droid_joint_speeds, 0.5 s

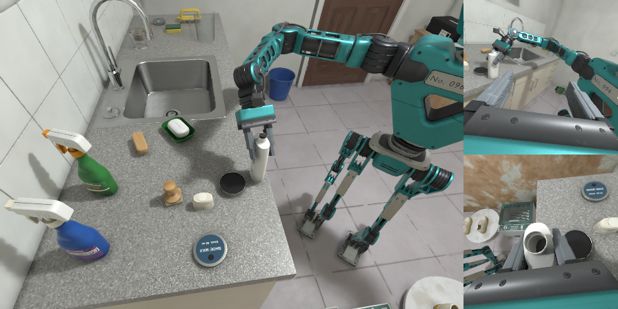R joints 94 76 -93 90 -56 57 -49, 522 -345 123, 43 58 -70, 80 -60 0, 41. L joints 46 29 -16 110 -56 79 -30, 372 61 286, -24 -97 -7, -97 23 12, 94. Torso joints 197. Camera 911 -161 587, -54 -39 -75, -60 80 1

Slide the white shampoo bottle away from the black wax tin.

[0.03, 0.00, 0.02, 0.00, -0.01, 0.05, 0.04, 0.59, 0.00, 0.00, 0.00, 0.00, 0.00, 0.00, 0.00, 0.00, 0.000]
